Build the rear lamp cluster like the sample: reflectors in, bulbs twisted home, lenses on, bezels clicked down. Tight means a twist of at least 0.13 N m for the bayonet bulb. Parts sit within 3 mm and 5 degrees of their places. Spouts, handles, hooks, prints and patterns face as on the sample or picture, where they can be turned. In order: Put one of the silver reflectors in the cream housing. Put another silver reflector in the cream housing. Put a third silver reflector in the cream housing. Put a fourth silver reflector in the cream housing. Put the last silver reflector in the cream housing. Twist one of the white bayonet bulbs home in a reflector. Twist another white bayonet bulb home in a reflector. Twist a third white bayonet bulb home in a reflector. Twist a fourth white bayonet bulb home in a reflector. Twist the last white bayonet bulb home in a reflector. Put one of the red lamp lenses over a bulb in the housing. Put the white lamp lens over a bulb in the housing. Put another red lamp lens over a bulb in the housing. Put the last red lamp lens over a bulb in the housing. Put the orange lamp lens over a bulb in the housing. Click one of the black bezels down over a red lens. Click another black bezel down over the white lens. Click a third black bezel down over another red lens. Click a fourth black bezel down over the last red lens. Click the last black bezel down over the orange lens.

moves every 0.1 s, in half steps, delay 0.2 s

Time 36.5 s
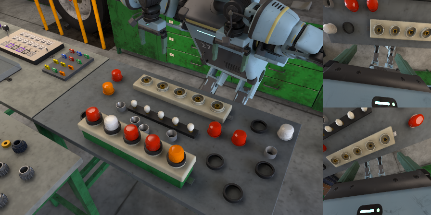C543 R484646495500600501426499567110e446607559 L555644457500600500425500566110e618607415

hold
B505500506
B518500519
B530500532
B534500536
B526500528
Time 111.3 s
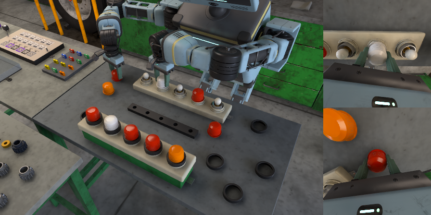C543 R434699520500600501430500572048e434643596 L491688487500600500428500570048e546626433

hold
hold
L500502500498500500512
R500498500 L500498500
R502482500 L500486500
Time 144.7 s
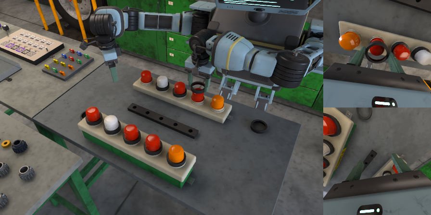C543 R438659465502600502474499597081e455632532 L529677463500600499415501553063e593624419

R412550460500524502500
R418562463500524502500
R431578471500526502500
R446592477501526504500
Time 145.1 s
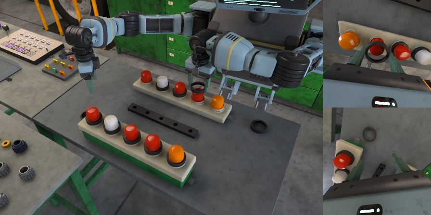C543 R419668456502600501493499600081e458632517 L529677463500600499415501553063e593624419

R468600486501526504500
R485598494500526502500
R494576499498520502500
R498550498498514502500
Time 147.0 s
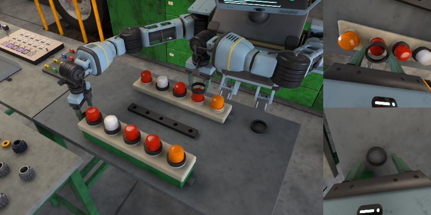C543 R409698452501600501523498597081e459644509 L530679463500600499415500553063e593624419

R502522498 L500544500
R500512498500500500477 L500534500
R500504500 L500522500
L500516500
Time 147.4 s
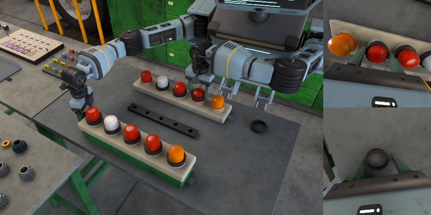C543 R409703452501600501523499597078e460646509 L530688463500600499415500553063e592629418

L500514500
L500514500
L502520502
L502520502502500500500
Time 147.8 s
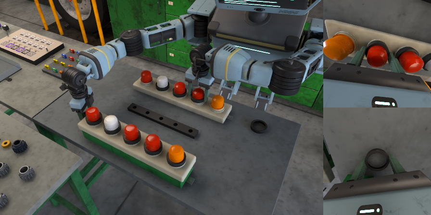C543 R409703452501600501523498597063e460646509 L530692463500600499415500553063e592631418

L502526502
L502532502
L502534502
hold
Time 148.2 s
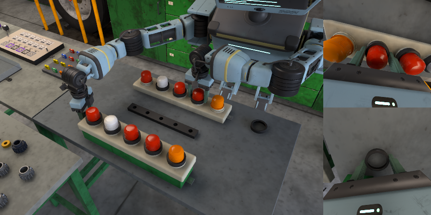C543 R410703452501600501523499597063e460646509 L530692463500600499415500553063e592632418

hold
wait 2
R496502499
hold
hold
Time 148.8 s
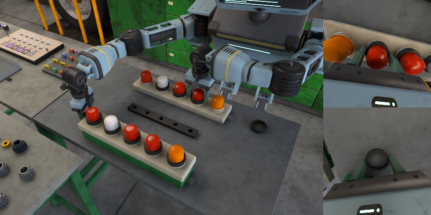C543 R409703452501600501523499597063e460646509 L530692463499600499415500553063e592632418

R498500498
hold
R498498498 L502532502
R498486498500494500500 L502518502e500500500
R498468498500488500500 L502504502
R500438502500480500500 L502502502
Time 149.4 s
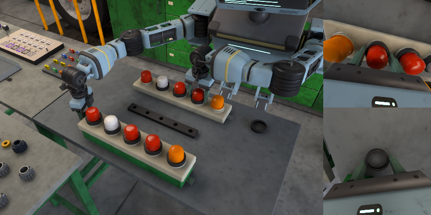C543 R409702452501600501522498598063e460646509 L530692463499600499415500553063e592631418

R505412505500476500500 L502500502502500498510
R514400510500474500500 L502500502502500498507
R523402517500474500500
R536410527500474500500 L500498500
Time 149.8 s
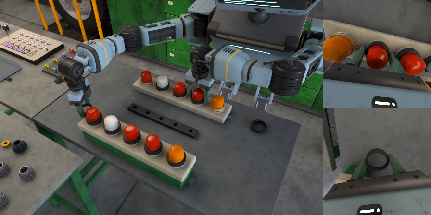C543 R410687452500600501507499600063e459638511 L530692463500600500415500553073e592631418

R549418535500472500500 L500492500
R561430546502472500500 L500480500
R570444553502474498500 L502466500
R577460558500474498500 L506440497
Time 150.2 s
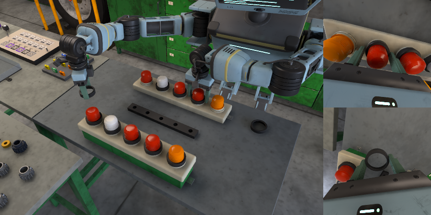C543 R418668459499600501486499599063e456633524 L530691463500600500415500553070e592630418

R581472561500474498500 L513422492
R584484563502474498500 L533422477498500500500
R586492563502474498500e504506572 L558438464
R587502562502472498500e509504576 L576458453
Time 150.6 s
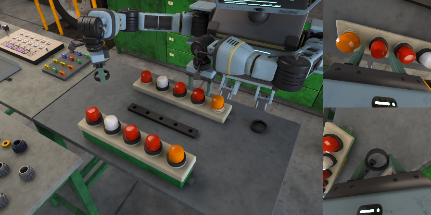C543 R435659472499600501466499594063e455634542 L532677462500600500415500553070e597623416

R586508563500472498500 L584474448500500500511e584486450
R586516563500474498500 L587492445e588498451
R584520563502474498500 L587502445e593504455
R581528561502474498500 L585512446502500498500e593510461
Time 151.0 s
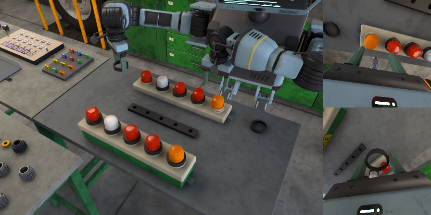C543 R453660486499600501448499585063e457636558 L549669451499600499415500553080e614619405

R578538556502474498500 L585520446
R558558540502474498500 L584528448
R534572524500474498500 L582536448
R514566510500478498500 L576548451
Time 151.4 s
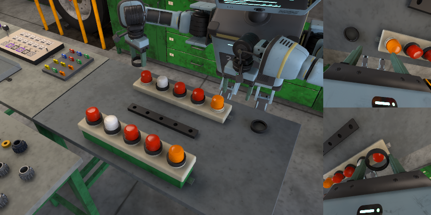C543 R470667499498600501432498573063e461639570 L568672439500600500415500553081e636623397

R502546502500484498500 L569558456
R500522500 L556568466
R500506500500498500500 L541574474
L520562487e528530498
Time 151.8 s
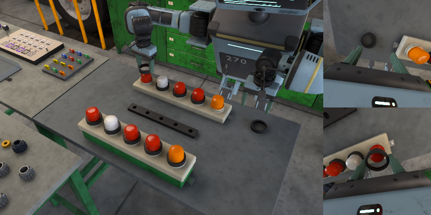C543 R473679501500600501422499562063e463641574 L584683429500600500415500553081e655633395

L506542497
L500518500
L500504500
hold
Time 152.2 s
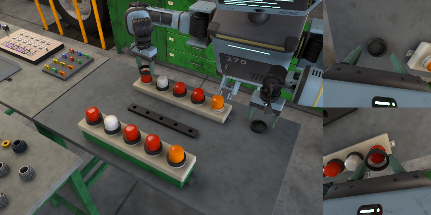C543 R473679501500600501422499562063e463641574 L588695427500600500415500553081e658638395

hold
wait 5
R500510502 L498510500
R501522504 L498520500
R500536502 L498528500
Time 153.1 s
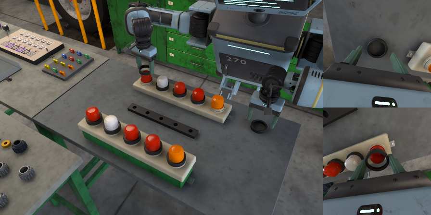C543 R473680501499600501422499562063e463641574 L588696427500600500415501553081e658638395

R500544500500500500490 L500528500
R500540500 L500522500
R500532500 L500512500500500500477
R500522500 L500504500
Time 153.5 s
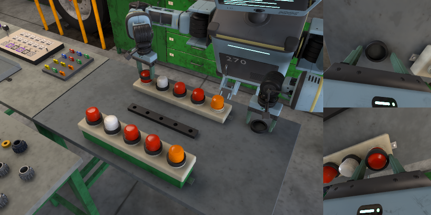C543 R473688501500600501422499562063e464642576 L588701427501600500415501553081e658642395

R500516500
R500514500
R500514500
R502518500
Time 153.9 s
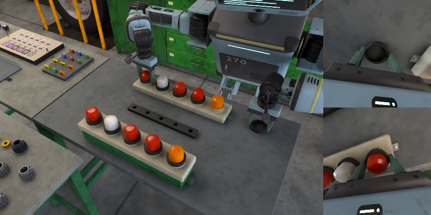C543 R473692501499600501422499562063e464642577 L588702427501600499415501553063e658642395

R502520500
R502526500
R502534502
hold
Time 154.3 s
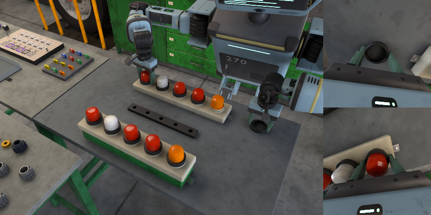C543 R473693501499600501422499562063e464642577 L588702427500600499415501553063e657642395

R502536502
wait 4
L494500499
hold
L494500497
